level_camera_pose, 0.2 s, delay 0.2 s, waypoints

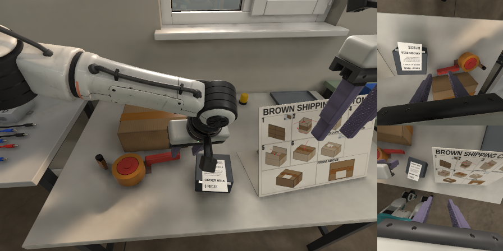R 280 235 237, 0 100 -1, 99 0 10, 50. L -12 404 321, -23 91 34, -96 -15 -24, 52. Base. Head 0 43. Camera 573, 0 68 73, 100 0 0
R570559309500600499599500510050 L497601330477591534404485476052 B500500500 E500500

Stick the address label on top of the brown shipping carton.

R570559309500600500599500510050 L500599327495590544405483525058 E497500
